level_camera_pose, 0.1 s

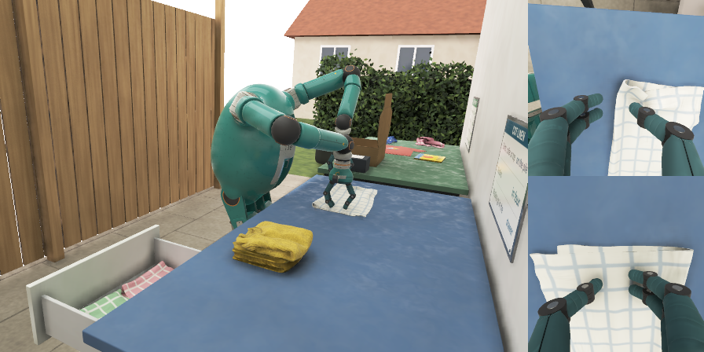R 308 453 1313, 1 100 -1, -90 1 44, 36, tips 0 -28 146, 12 25 146, -12 25 146. L 373 404 1635, 2 100 0, 90 -2 -44, 36, tips 0 27 145, 12 -26 146, -12 -26 147. Base. Camera 1290, 1 26 97, 100 -4 0
R577613578501600499410501544036t500500500i500500500m500500500 L593601659502600500590498456036t500500500i500500500m500500500 B500500500

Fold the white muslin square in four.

R575614578500600500411500545037t500501500i500502501m500502501 Lm500499500
